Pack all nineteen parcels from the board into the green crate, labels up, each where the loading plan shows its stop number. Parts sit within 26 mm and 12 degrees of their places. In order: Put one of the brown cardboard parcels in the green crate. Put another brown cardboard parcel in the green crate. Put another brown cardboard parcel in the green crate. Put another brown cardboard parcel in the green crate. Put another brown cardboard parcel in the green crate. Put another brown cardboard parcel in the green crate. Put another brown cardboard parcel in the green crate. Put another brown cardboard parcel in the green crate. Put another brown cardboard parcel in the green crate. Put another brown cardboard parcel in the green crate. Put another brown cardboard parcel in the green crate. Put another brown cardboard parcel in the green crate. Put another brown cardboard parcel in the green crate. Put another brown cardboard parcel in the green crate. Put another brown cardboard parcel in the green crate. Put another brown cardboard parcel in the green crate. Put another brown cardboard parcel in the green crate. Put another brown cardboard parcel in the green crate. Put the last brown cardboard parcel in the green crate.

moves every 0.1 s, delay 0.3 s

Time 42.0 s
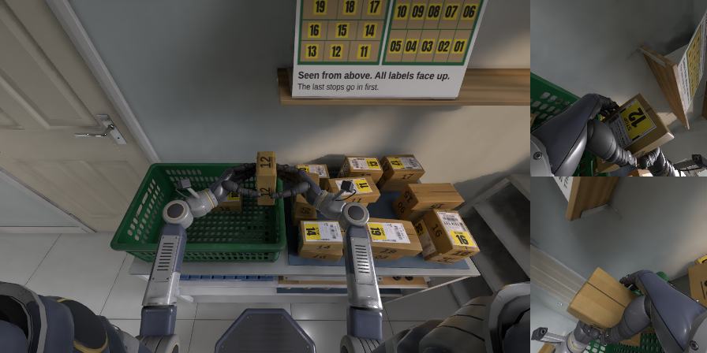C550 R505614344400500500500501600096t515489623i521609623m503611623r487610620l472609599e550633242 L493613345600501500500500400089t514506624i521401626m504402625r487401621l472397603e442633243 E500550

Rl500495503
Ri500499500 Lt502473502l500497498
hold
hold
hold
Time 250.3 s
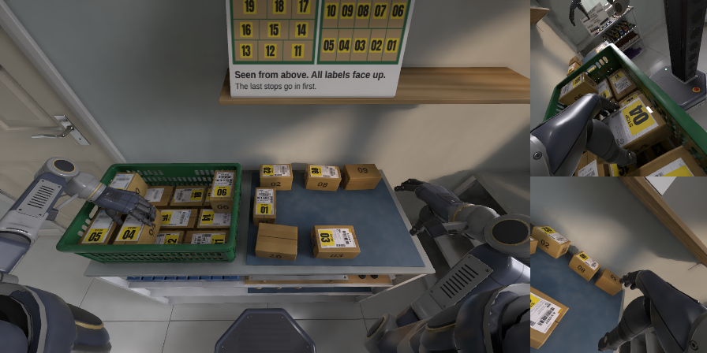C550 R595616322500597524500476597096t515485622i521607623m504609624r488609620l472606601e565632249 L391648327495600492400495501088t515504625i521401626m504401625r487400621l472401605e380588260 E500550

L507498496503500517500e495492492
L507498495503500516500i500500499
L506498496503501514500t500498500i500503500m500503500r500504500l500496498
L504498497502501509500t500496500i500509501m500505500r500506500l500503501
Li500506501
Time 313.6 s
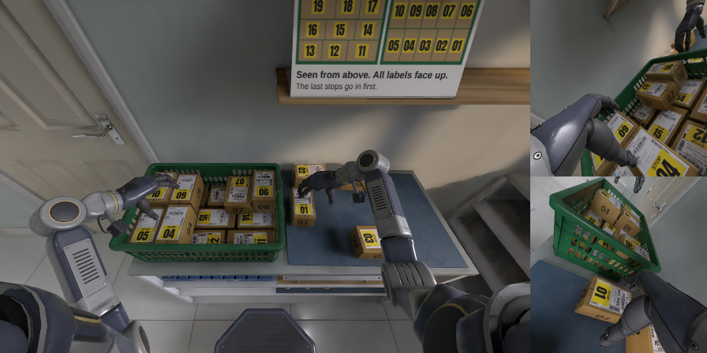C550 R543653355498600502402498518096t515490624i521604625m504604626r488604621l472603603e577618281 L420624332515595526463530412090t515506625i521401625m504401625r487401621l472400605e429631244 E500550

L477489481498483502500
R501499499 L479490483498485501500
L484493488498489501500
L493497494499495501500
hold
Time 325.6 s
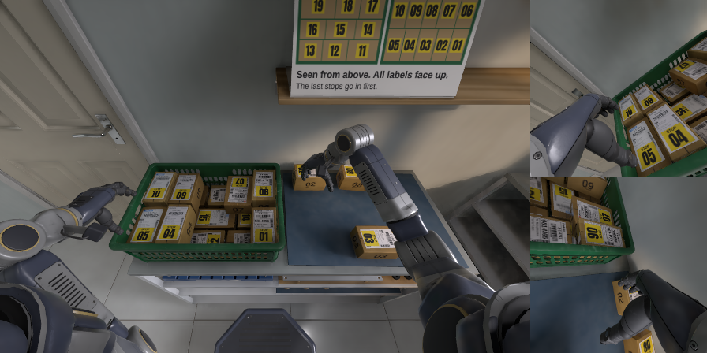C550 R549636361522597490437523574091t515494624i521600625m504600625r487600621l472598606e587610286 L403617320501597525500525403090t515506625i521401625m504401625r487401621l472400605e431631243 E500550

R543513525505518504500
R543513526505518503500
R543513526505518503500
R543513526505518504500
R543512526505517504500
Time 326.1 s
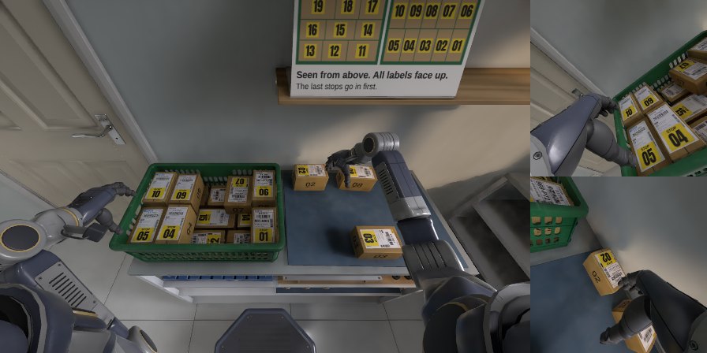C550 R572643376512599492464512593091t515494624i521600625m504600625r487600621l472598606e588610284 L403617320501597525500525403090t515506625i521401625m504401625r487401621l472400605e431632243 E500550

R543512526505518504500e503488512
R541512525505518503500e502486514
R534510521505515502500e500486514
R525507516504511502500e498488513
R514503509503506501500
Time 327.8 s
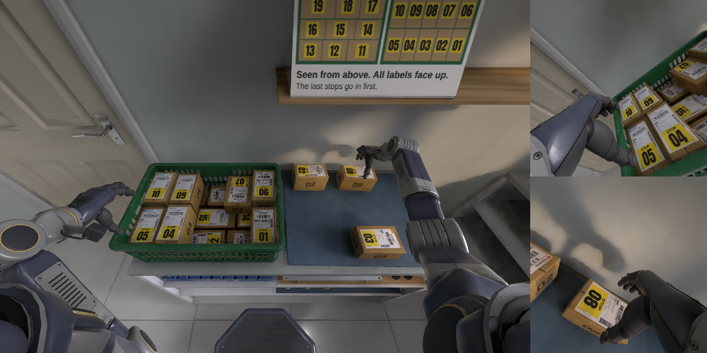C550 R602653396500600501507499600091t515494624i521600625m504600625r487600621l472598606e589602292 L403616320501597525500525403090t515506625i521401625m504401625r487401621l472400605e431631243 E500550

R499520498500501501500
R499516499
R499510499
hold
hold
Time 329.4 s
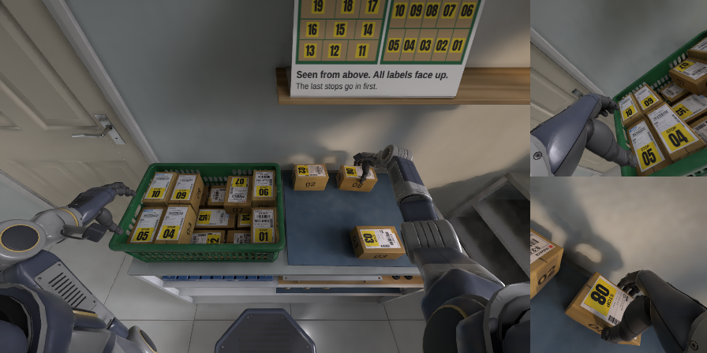C550 R602662395499600501508499600077t516500624i521592625m504592625r487591621l473585610e587603293 L403616320501597525500525403090t515506625i521401625m504401625r487401621l472400605e431631243 E500550

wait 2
R500487499i500485500r501496500
R498473498500499500500
R491460493500496499500
R482453485500494500500
R474453479500491500500
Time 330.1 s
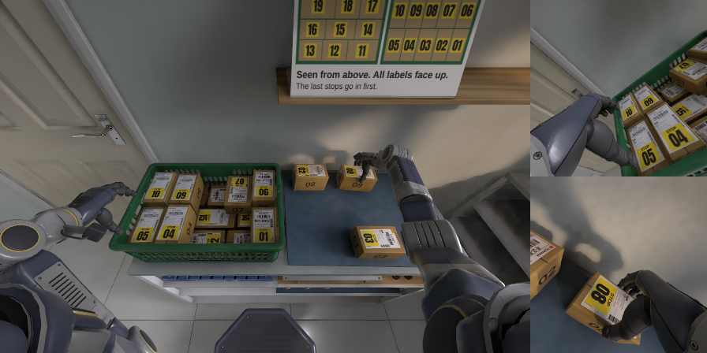C550 R602658395499600501508499600074t516502625i521591626m504592625r487591622l473587610e588603292 L403616320501597525500525403090t515506625i521401625m504401625r487401621l472400605e431631243 E500550

R470457476499489500500e508504488
R467460475499488500500e508501491
R466460475499488501500
R466460474499488501500
R467461474499487500500
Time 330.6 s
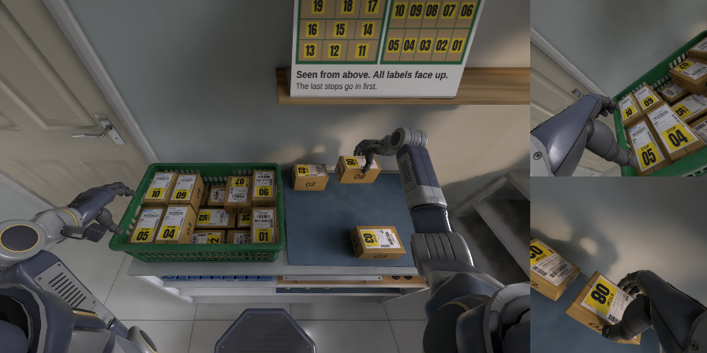C550 R590635386500600501493499600074t516502625i521591626m504592625r488591622l473587610e592606285 L403616320501597525500525403090t515506625i521401625m504401625r487401621l472400605e431631243 E500550

R465461474500487500500
R463462475500487501500
R459467477499485501500
R454473480499483501500e499490512
R450480483499481500500
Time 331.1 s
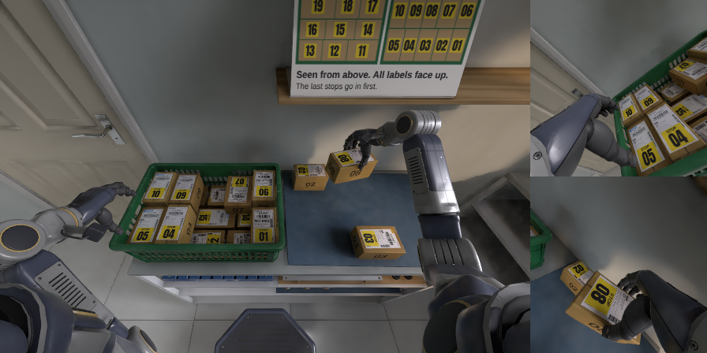C550 R572615373500600501470499595074t516502625i521591626m504592625r488591622l473587610e594605285 L403616320501597525500525403090t515506625i521401625m504401625r487401621l472400605e431631243 E500550

R448486486499481500500
R447493490500481501500
R447497492500481501500
R447499492500480500500
R448499492500480500500
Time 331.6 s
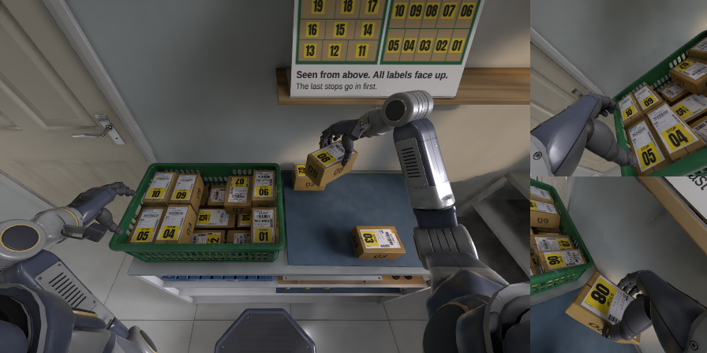C550 R546604364500600500441500581074t516502625i521591626m504592625r488591622l473587610e590601292 L403617320501597525500525403090t515506625i521401625m504401625r487401621l472400605e431631243 E500550

R448499493500481501500e481490519
R448499493500481501500
R448499492500481500500
R448498493500481500500
R448499493500481500500t499528498m501492499
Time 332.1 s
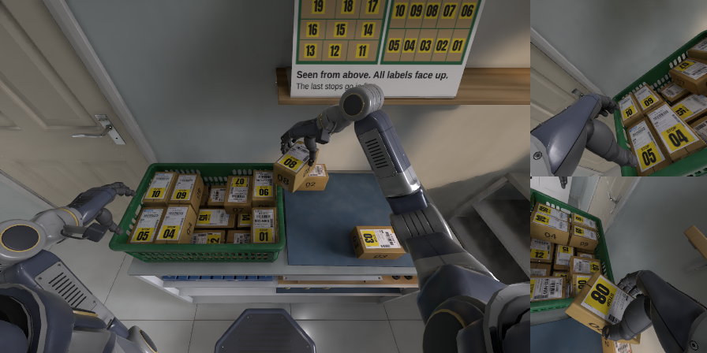C550 R517604360500600499416500554074t516502625i521591626m504592625r488591622l473587610e579597302 L403617320501597525500525403090t515506625i521401625m504401625r487401621l472400605e431631243 E500550

R448499492500481501500
R449499492500481501500
R451499493500482501500e466483513
R458499494500485500500e470483510
R468499495501488500500
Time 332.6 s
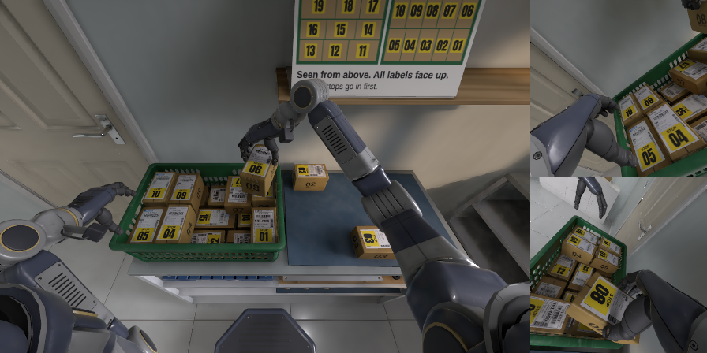C550 R489604356500600499402501520074t515502625i521591626m504592625r488591622l473587610e562591311 L403617320501597525500525403090t515506625i521401625m504401625r487401621l472400605e431631243 E500550

R483498496
R496498498500498501500
hold
hold
hold
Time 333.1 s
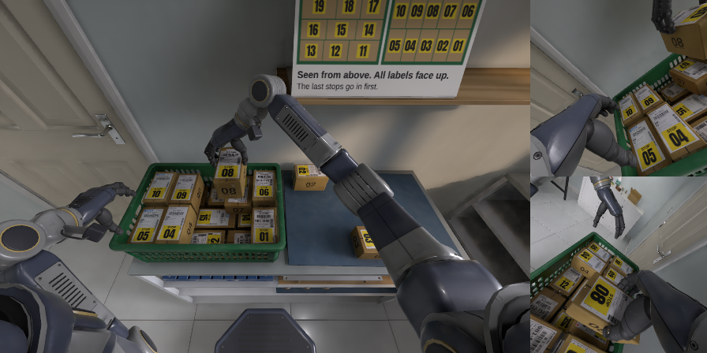C550 R472604354501600499400501499074t515502625i521591626m504592625r488591622l473587610e551585314 L404617320501597525500525403090t515506625i521401625m504401625r487401621l472400605e432631243 E500550

Rt501528498
R502499498
hold
hold
hold
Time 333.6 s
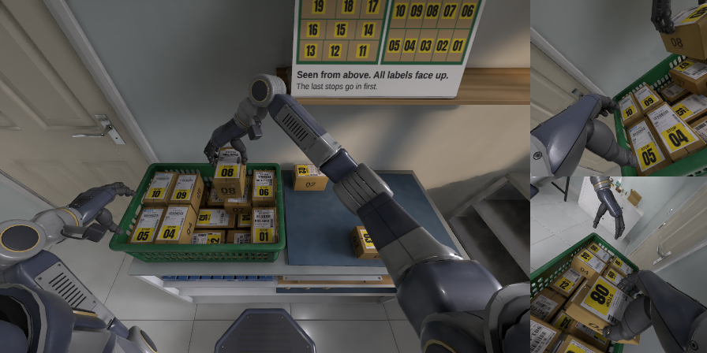C550 R472604354500600499400500498074t515502625i521591626m504592625r488591622l473587610e551585314 L403617320501597525500525403090t515506625i521401625m504401625r487401621l472400605e431631243 E500550

hold
B500501500
B500509500
B500523501
B500536501
B501544501
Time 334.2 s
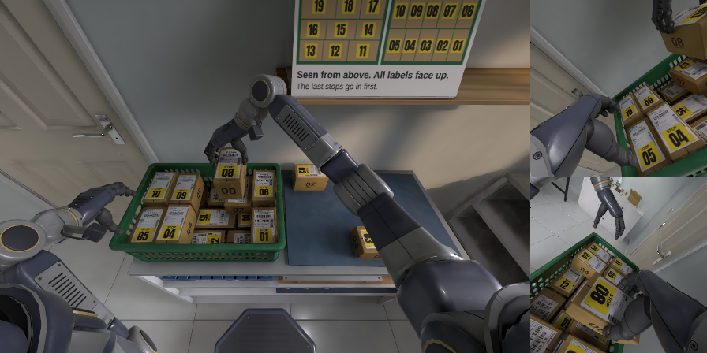C550 R472604354500600499400500498074t515502625i521592626m504592625r488591622l473587610e550585314 L403617320501597525500525403090t515506625i521401625m504401625r487401621l472400605e430631243 E500550

Rt502528498r499496500 B501545502
B500538502
B500525501
hold
hold
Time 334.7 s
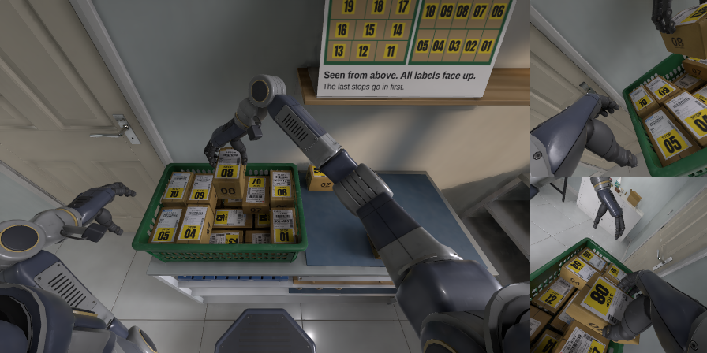C550 R472604354501600499400501498074t516502625i521592626m504592625r487591622l473587610e551585314 L404617320501597525500525403090t515506625i521401625m504401625r487401621l472400605e431631243 E500550

hold
hold
hold
hold
hold
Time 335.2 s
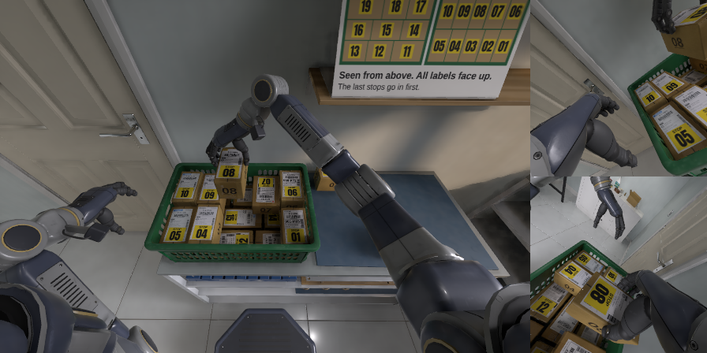C550 R472604354500600499400500499074t516502625i521592626m504592625r487591621l473587610e550586314 L404616320500597525500525403090t515506625i521401625m504401625r488401621l472400605e430632243 E500550

hold
Rt499528498r500496500
hold
R500501499
R500508502
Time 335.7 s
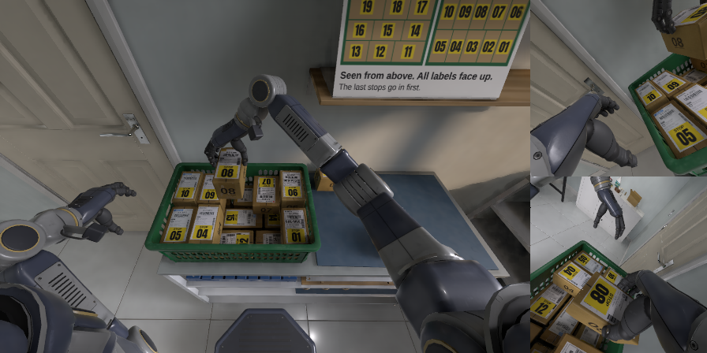C550 R472604354500600499400500498074t516502625i521592626m504592625r487591621l473587610e552585314 L404617320501597525500525403090t515506625i521401625m504401625r487401621l472400605e431631243 E500550

R501517506
R502528510
R503535512 L501499499
R503537513
R503535512500500501500
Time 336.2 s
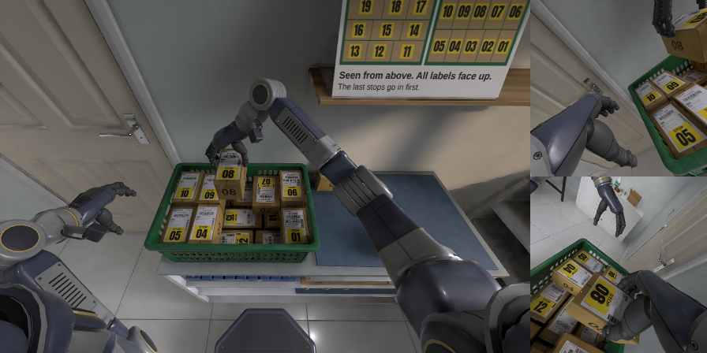C550 R472610357500600499400500498074t516502625i521592626m504592625r487591621l473587610e551588313 L404617320501597525500525403090t515506625i521401625m504401625r487401621l472400605e431632243 E500550

R502528510
R502520506
R501509502
hold
hold
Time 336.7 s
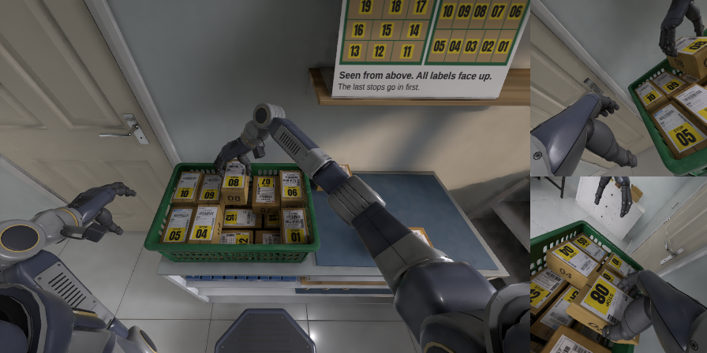C550 R473628363500600498400500498074t516502625i521592626m504592625r487591621l473587610e548592311 L403617319501597525500525403090t515506625i521401625m504401625r487401621l472400605e431631243 E500550

hold
R502499499
hold
R502499499
R502498499
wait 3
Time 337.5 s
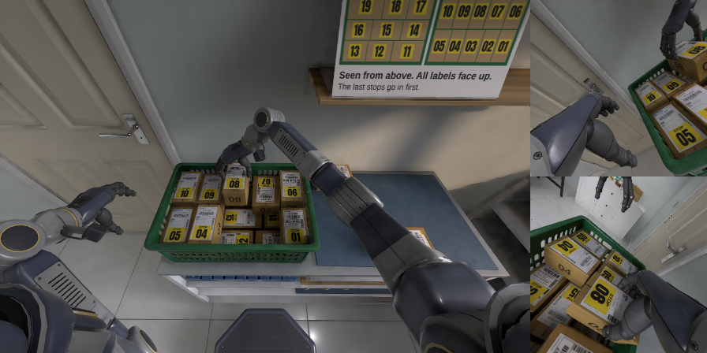C550 R473630364500600498400500498074t516502625i521592626m504592625r487591621l473587610e548593311 L403617320501597525500525403090t515506625i521401625m504401625r487401621l472400605e431631243 E500550

R500506502501499501500
R500515504502498501500
R500522502
R500525500
R501526499
R501524499e497503498
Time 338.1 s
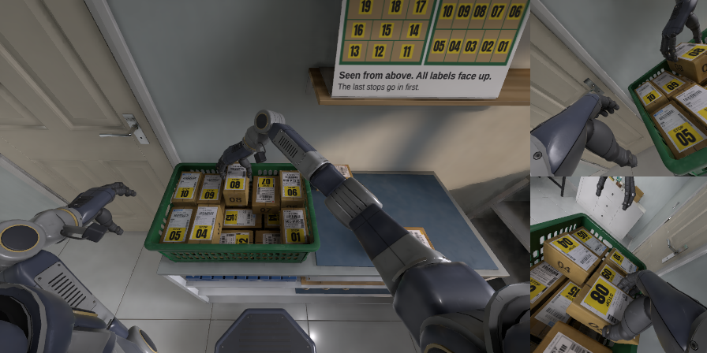C550 R473634365499600500400499497074t516502625i521592626m504592625r487591621l473587610e547594310 L403617320501597525500525403090t515506625i521401625m504401625r487401621l472400605e431631243 E500550

R501519499
R501512499
R501505498t499528498m500492500r501496500
R501501498
hold
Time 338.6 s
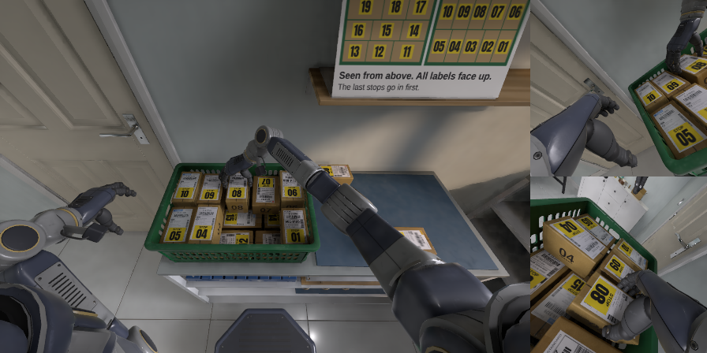C550 R473648366499600500400499497074t516502625i521592626m504592625r487591621l473587610e545596308 L403617320501597525500525403090t515506625i521401625m504401625r487401621l472400605e431632243 E500550

hold
R501499499
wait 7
Rt500520500i500489501m500494500r500497500
Rt500506500i500497500m500498500r500499500l500501500
Rt500499500i500501500m500501500r500501500
Rt500498500i500502500m500502500r500502500l500502499
Rt500497500i500503500m500504500r500504500l500503499
Rt500496500i500504500m500505500r500506500l500505498
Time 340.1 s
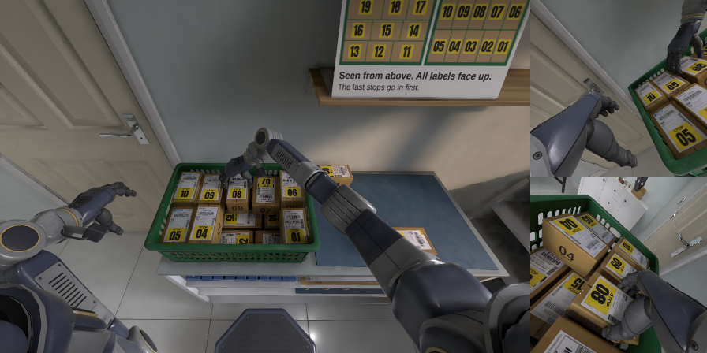C550 R473648366499600500400499497076t515501624i521592625m504592626r488592621l473588610e545596309 L403617320501597525500525403090t515506625i521401625m504401625r487401621l472400605e431632243 E500550

Rl500507497
Rl500507497
Rl500504498
Rm500503499l500501500
Rl500501500
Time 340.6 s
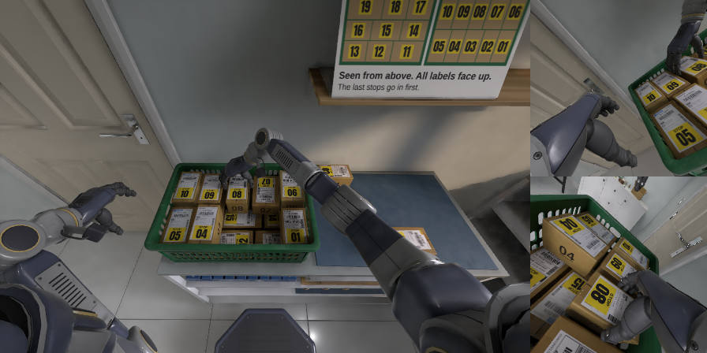C550 R473648366499600500400499497086t515496624i521597625m504596626r488598621l473594607e545596308 L403617320501597525500525403090t515506625i521401625m504401625r487401621l472400605e431632243 E500550

Rm500504499
Rm500504500
R500497499l500501500
R500487498
R504476497500501500500m500504500
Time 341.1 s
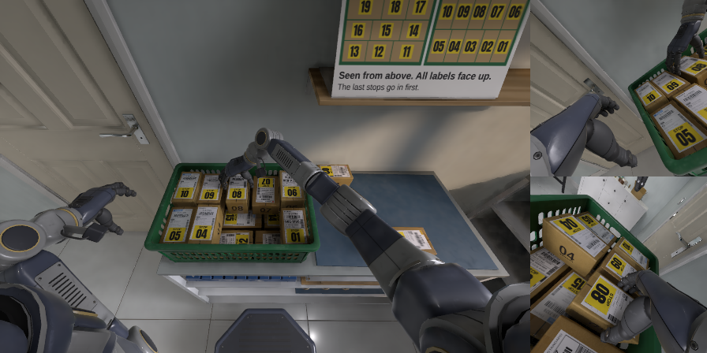C550 R473648366499600500400499497086t515496624i521598625m504597625r488598621l473598606e545596308 L403617320501597525500525403090t515506625i521401625m504401625r487401621l472400605e431632243 E500550

R518471494500505500500m500501500
R533472490500509500500t500495500i500505500m500503500r500505500l499505497
R546481486499513500500t500489497i500511497m500509499r500510499l500507496
R552491484499515500500r500510499
R553497483500516500500e540523472
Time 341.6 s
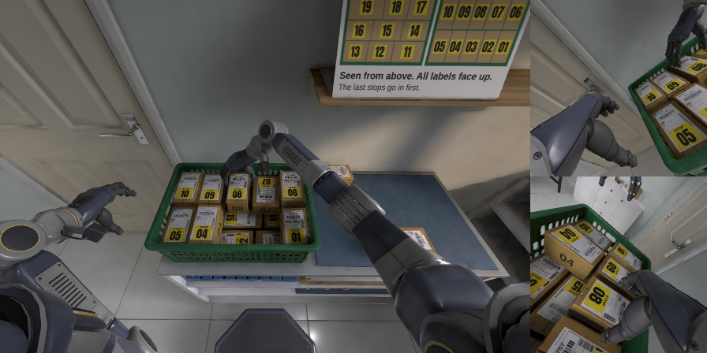C550 R480636363499600500400499504091t515494624i521599626m504601625r488600621l473598606e555599307 L403617320501597525500525403090t515506625i521401625m504401625r487401621l472400605e432631243 E500550

R553498483500516500500
R553498484499516500500
R553498484499516500500
R553498484499516499500
R554498483499516499500
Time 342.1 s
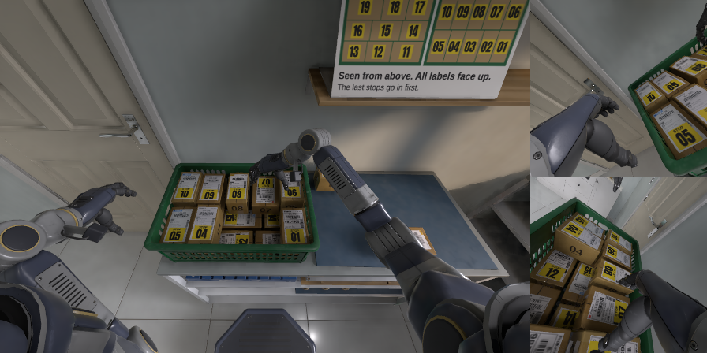C550 R507634355498600501406498533096t515485621i521605625m504609624r488610621l474601604e575612291 L403617320501597525500525403090t515506625i521401625m504401625r487401621l472400605e431632243 E500550

R554498483499516499500e513513467
R553499484499515499500e510512468
R553499484499515500500e505511470
R553498484499516500500e502510471
R553498484499516499500e501508474
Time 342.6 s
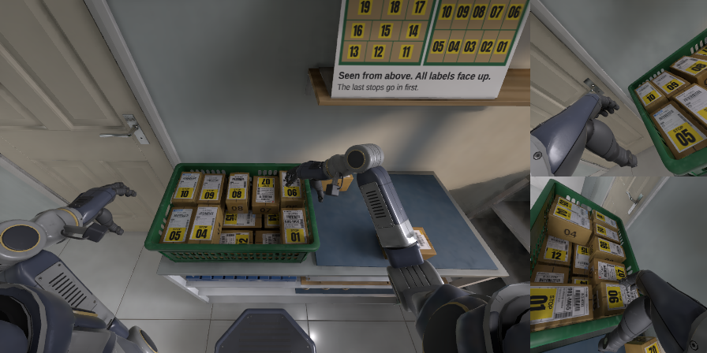C550 R536632347499600501420498560096t515485621i521605625m504609624r488610621l474601604e582621272 L403617320501597525500525403090t515506625i521401625m504401625r487401621l472400605e431632243 E500550

R553498483499516499500
R553498483499516499500
R553498484500515500500
R553498484500515500500
R553498484499516499500
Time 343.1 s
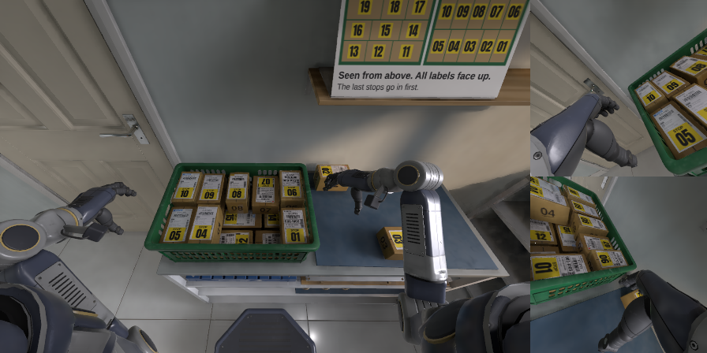C550 R565631339499600501442499581096t515485621i521605625m504609624r488610621l473602604e582625258 L403617320501597525500525403090t515506625i521401625m504401625r487401621l472400605e431631243 E500550

R552498484499516499500
R552497484500516500500e508497490
R553497483500516500500
R553498483499516499500
R551503484499516499500
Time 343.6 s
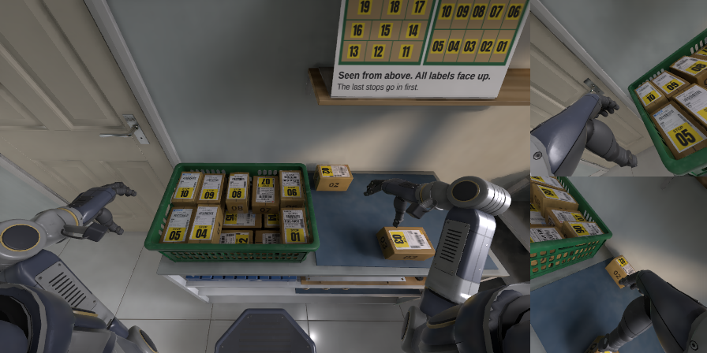C550 R597630329499600501471499596096t515485621i521605625m504609624r488610621l473602604e583626251 L403617320501597525500525403090t515506625i521401625m504401625r487401621l472400605e431632243 E500550

R549509485500515500500
R542523487500512500500
R531536489500509499500
R518547493500506499500
R507549497
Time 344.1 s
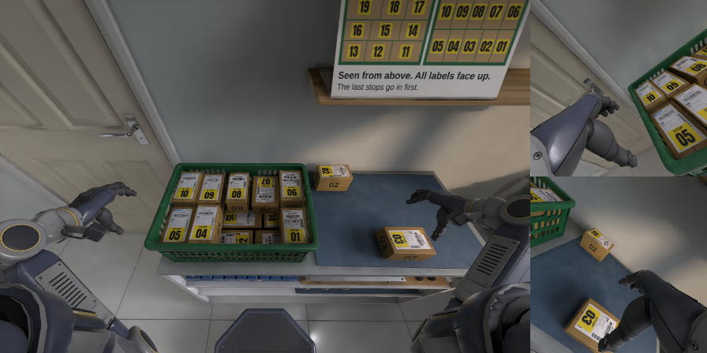C550 R620635323498600500495499600096t515485621i521605625m504609624r488610621l473602603e585625247 L403617320501597525500525403090t515506625i521401625m504401625r487401621l472400605e431632243 E500550

R501542499500501499500
R499531499e489504495
R498516499
R499504499
Rl499502498
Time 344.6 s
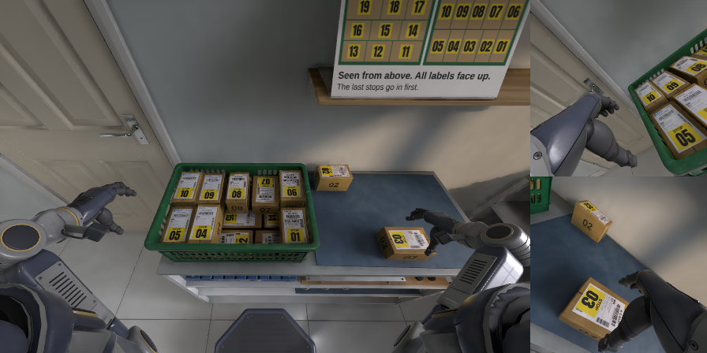C550 R626658321499600500501500600096t515485621i521605625m504609624r488610621l473602603e576629245 L403617320501597525500525403090t515506625i521401625m504401625r487401621l472400605e431631243 E500550

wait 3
R499499499
R498499499l499504498
hold
Rl499503498
Rl499503498
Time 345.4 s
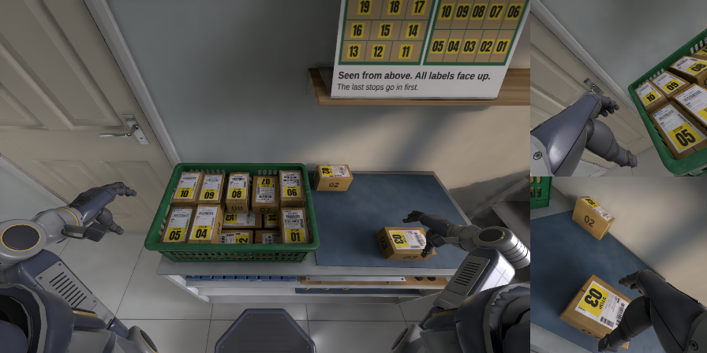C550 R625659321500600500501500600096t515485621i521605624m504609624r488610621l473602604e575629244 L403617320501597525500525403090t515506625i521401625m504401625r487401621l472400605e431632243 E500550

hold
R500505499
R500513499
R500517499
R500516498
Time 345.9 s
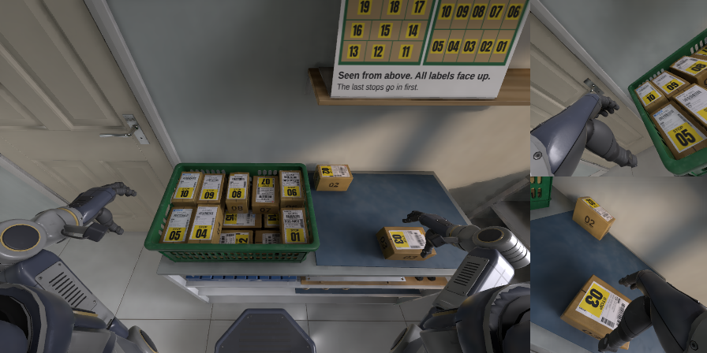C550 R625659321500600500501500600096t515485621i521605624m504609624r488610621l472607601e575629244 L403617320501597525500525403090t515506625i521401625m504401625r487401621l472400605e431631243 E500550

R500510498
hold
Ri500504498
Rt500504502i500499500m500494501r500494501l500496503
hold
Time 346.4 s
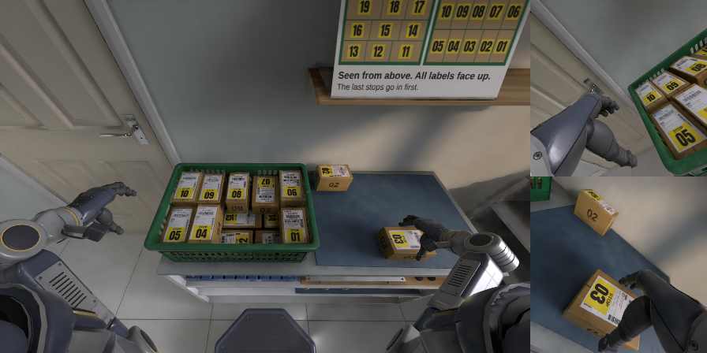C550 R625666321500600500501500600096t515485621i521606624m504609624r488610621l472607600e573630244 L403617320501597525500525403090t515506625i521401625m504401625r487401621l472400605e431632243 E500550

Rt500505502
Rt500499500m500494501r500494500l500498501
Rm500494500l500498501
Rr500495500
Rt500504501i501500500m500501500l500498501
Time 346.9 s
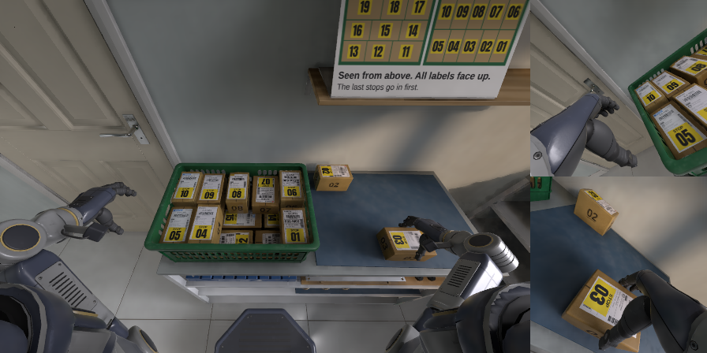C550 R625666321500600500501500600096t515487623i521604625m504603625r488603621l472603603e573630244 L403617320501597525500525403090t515506625i521401625m504401625r487401621l472400605e431632243 E500550

Rt500515504i500496501m500499500l501496502
Rt500525505i500491502m500496500r500497501
Rt500531506i500488503m500493501r500496501l500498501
Rt500529505
Ri500487503m500493501
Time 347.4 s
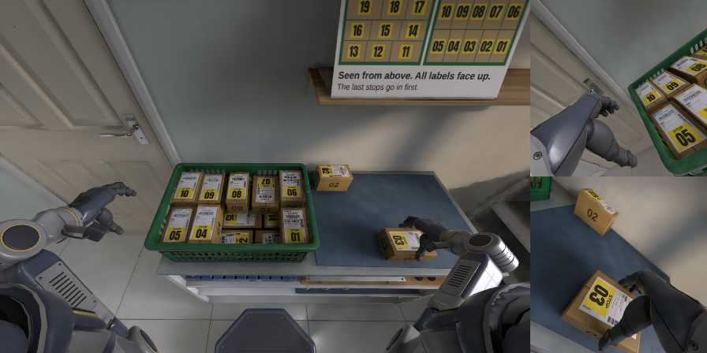C550 R625666321500600500501500600096t515487623i521602625m504600625r488599621l472598605e573630244 L403617320501597525500525403090t515506625i521401625m504401625r487401621l472400605e431632243 E500550

Rm500493500
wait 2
R500489500
R500475500
R500459499
R499448498
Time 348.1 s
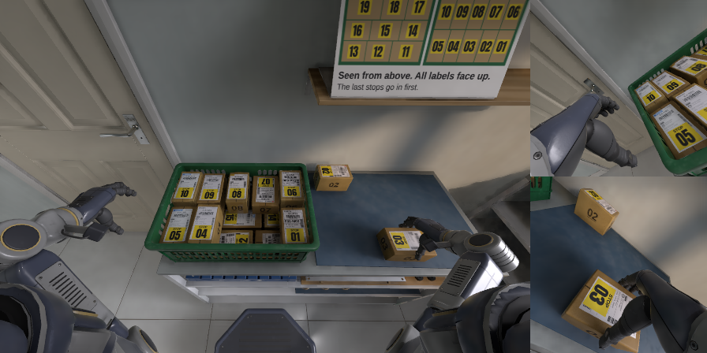C550 R625664321500600500501500600096t515488623i521601626m504600625r488599622l472598606e573630244 L403617320501597525500525403090t515506625i521401625m504401625r487401621l472400605e431632243 E500550

R498443498
R495444499501499501500e527489504
R486448500500495501500e525489504
R475454500500492500500e519490506
R462465502500488500500e509495506
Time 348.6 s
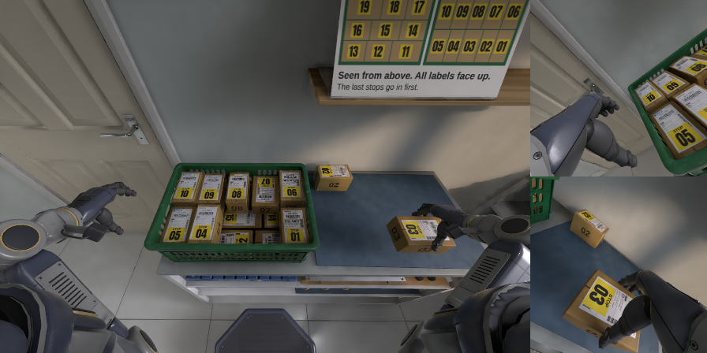C550 R624638320499600501501499600096t515489623i521601626m504600625r488600622l472598606e583626246 L403617320501597525500525403090t515506625i521401625m504401625r487401621l472400605e431631243 E500550

R452477502500485500500e501499505
R446487502500484500500e495502504
R445492502500483500500t499527504
R445494502500483501500
R445495502500483501500
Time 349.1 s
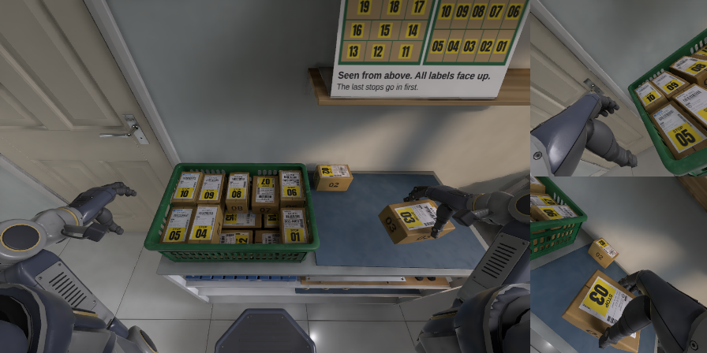C550 R603622321500600501478499598096t515489623i521601626m504600625r488600622l472598606e586624248 L403617320501597525500525403090t515506625i521401625m504401625r487401621l472400605e431632243 E500550

R445495502500483500500
R446494502500483500500
R445494502500483500500
R445494502500483500500e502497514
R446494502500484501500e504495516
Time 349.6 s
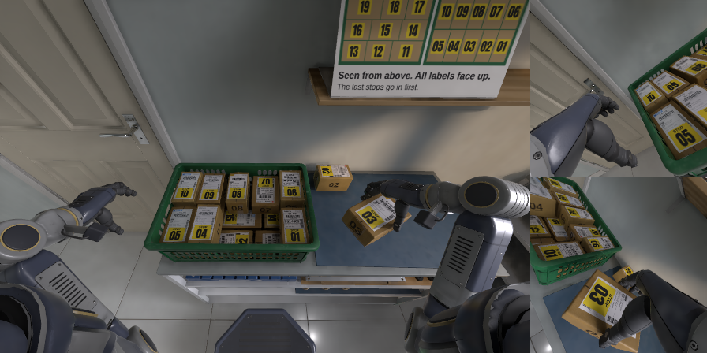C550 R573619323500600500448500585096t515489623i521601626m504600625r488600622l472598606e582626253 L403617320501597525500525403090t515506625i521401625m504401625r487401621l472400605e431632243 E500550

R446494502500484501500
R446495502500483500500
R446495502500483500500t498527504m501492500r501495501
R446494503501483501500
R446494502501483501500
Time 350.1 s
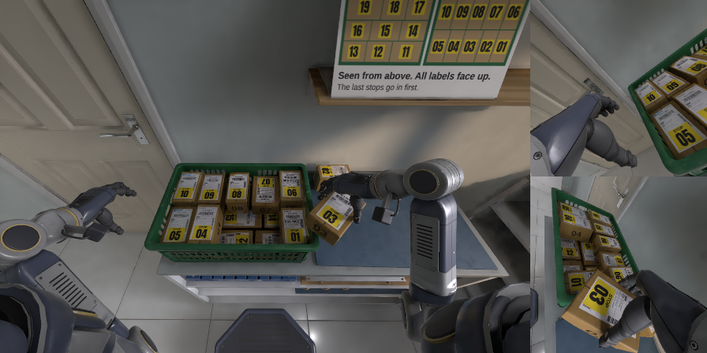C550 R543617324501600500424501565096t515489623i521601626m504600625r488600622l472598606e584623264 L403617320501597525500525403090t515506625i521401625m504401625r487401621l472400605e431632243 E500550

R445494502500484501500
R445494502500484500500
R446494502501483500500e487482538
R446494503501483501500e483481536
R446496503500483501500e476481534
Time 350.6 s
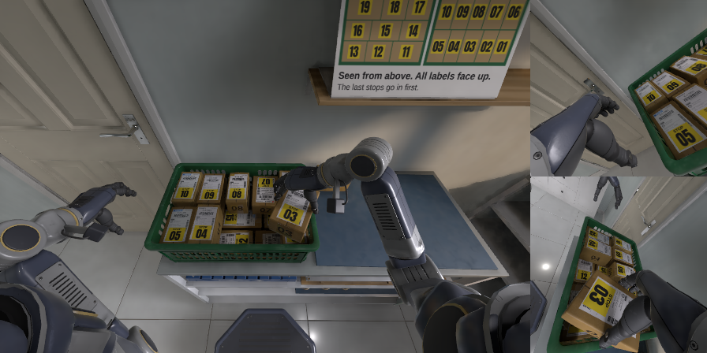C550 R513614326501600500407501538096t515489623i521601626m504600625r488600622l472598606e580616283 L403617320501597525500525403090t515506625i521401625m504401625r487401621l472400605e431632243 E500550

R447500502500484501500e472483529
R452512502501486501500
R460523502501488501500
R476529502500492501500t500526504i499488502r500495501
R491527501
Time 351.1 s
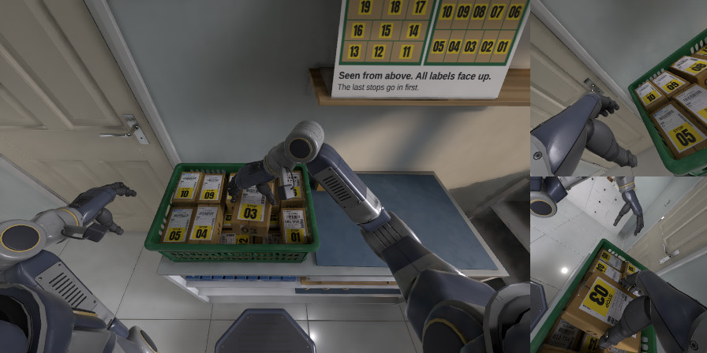C550 R485615327501600500400501508096t515489623i521601626m504600625r488600622l472598606e567607299 L403617320501597525500525403090t515506625i521401625m504401625r487401621l472400605e431632243 E500550

R500516500501499501500
R502505500
hold
hold
hold
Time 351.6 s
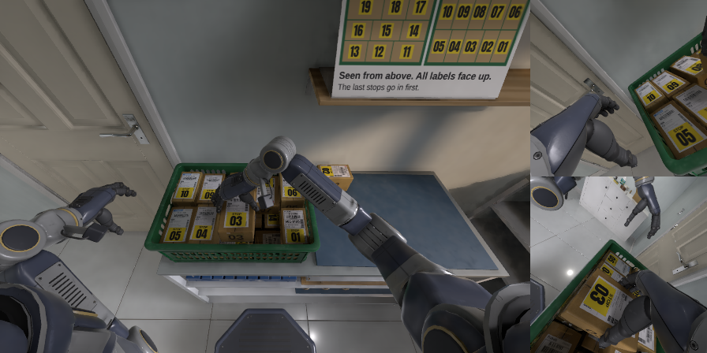C550 R478626328500600501400500500096t515489623i521601625m504600625r488600622l472598606e563610297 L403617320501597525500525403090t515506625i521401625m504401625r487401621l472400605e431632243 E500550

hold
R502498499
R503498499
hold
R501499498
hold
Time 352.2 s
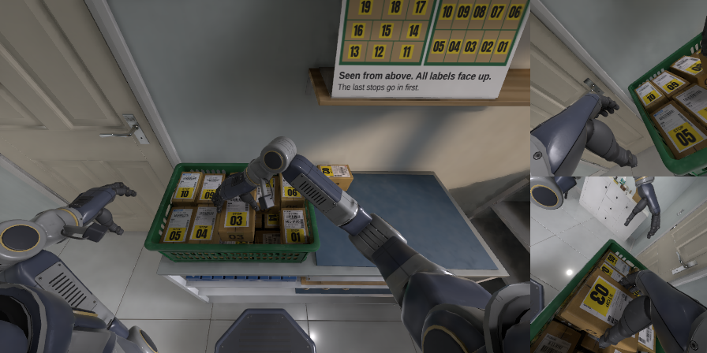C550 R478626328500600501400500500096t515489623i521601625m504600625r488600622l472598606e564610297 L403617320501597525500525403090t515506625i521401625m504401625r487401621l472400605e431632243 E500550

hold
R501508497499501499500
R500517495
R500524496499500499500
R501527498
R501528499
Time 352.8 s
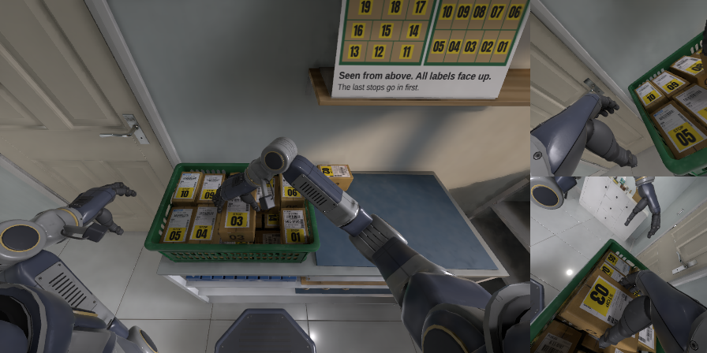C550 R478629327501600500400501501096t515489623i521601625m504600625r488600622l472598606e564612295 L403617320501597525500525403090t515506625i521401625m504401625r487401621l472400605e431632243 E500550

R501528499e503509489
R501528499e503508489
R501527499e501508489
R501521499t499524504m499491501e500506492
R501513498e501504495
